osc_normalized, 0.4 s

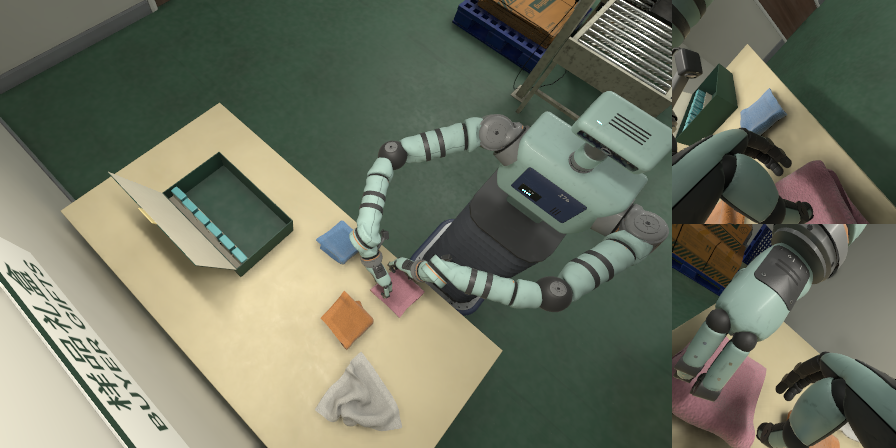R 577 -194 86, 3 12 -99, 31 94 12, 35, tips 13 16 104, 18 63 105, 4 65 105. L 492 -168 76, -1 14 -99, -12 98 14, 41, tips 13 -13 105, 18 -66 105, 3 -67 105. Base. Camera 964 -148 1257, -35 -23 -91, -68 73 7

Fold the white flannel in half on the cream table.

[0.089, 0.016, 0.076, -0.053, 0.016, -0.382, 0.26, -0.005, -0.027, 0.009, 0.000, 0.013, 0.003, 0.000, 0.003, 0.004, 0.142, 0.258, 0.083, -0.087, -0.015, 0.246, 0.27, 0.002, -0.064, -0.007, 0.000, 0.046, -0.007, 0.000, 0.032, -0.001, 0.000, 0.000, 0.000]
